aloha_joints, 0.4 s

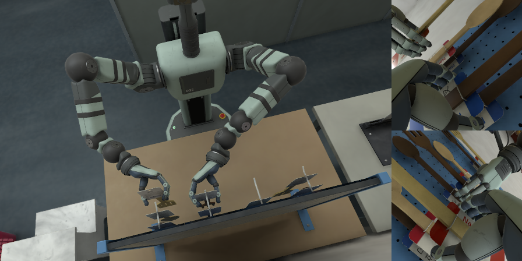R joints 163 27 -14 112 -52 3 -135, 579 -226 313, 99 3 -12, -4 100 -1, 45, tips 13 9 104, 18 70 105, 3 63 104, -10 66 102. L joints 128 17 62 98 8 29 -132, 620 -79 309, 99 -3 -12, 3 100 -3, 46, tips 13 -6 104, 18 -67 105, 4 -62 105, -11 -65 101. Torso joints 621. Base. Camera 722 -81 1044, -42 3 -91, 22 97 -7
[2.230, 0.290, 1.082, 1.705, 0.135, 0.501, -2.303, 0.57, 0.013, -0.006, 0.104, 0.018, -0.067, 0.105, 0.004, -0.062, 0.105, -0.011, -0.065, 0.101, 2.839, 0.468, -0.250, 1.946, -0.914, 0.061, -2.358, 0.56, 0.013, 0.009, 0.104, 0.018, 0.070, 0.105, 0.003, 0.063, 0.104, -0.010, 0.066, 0.102, 0.621, 0.000, 0.000, 0.000]

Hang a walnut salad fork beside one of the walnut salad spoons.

[2.216, 0.273, 1.076, 1.646, 0.143, 0.444, -2.291, 0.56, 0.013, -0.005, 0.104, 0.019, -0.068, 0.105, 0.004, -0.063, 0.105, -0.010, -0.066, 0.101, 2.840, 0.468, -0.250, 1.947, -0.914, 0.061, -2.358, 0.37, 0.013, 0.024, 0.103, 0.018, 0.060, 0.104, 0.003, 0.061, 0.104, -0.011, 0.063, 0.101, 0.621, 0.000, 0.000, 0.000]
